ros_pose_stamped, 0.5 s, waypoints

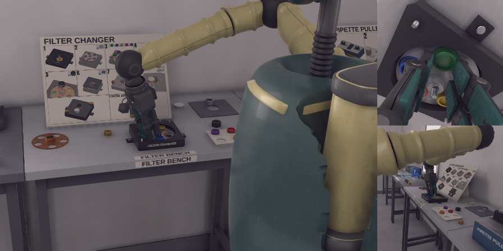R 653 62 40, 2 -29 -96, 100 6 0, 26. Base. Camera -641 756 717, 76 -50 -41, -53 -85 4
pose: {position: {x: 0.6527, y: 0.0621, z: 0.0402}, orientation: {x: 0.678, y: 0.720, z: -0.102, w: 0.109}}
gripper: {position: 0.0264}
base: {forward: 0.0000, left: 0.0000, turn_left: 0.000}

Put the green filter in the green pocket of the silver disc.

pose: {position: {x: 0.6529, y: 0.0619, z: 0.0415}, orientation: {x: 0.678, y: 0.720, z: -0.102, w: 0.110}}
gripper: {position: 0.0414}
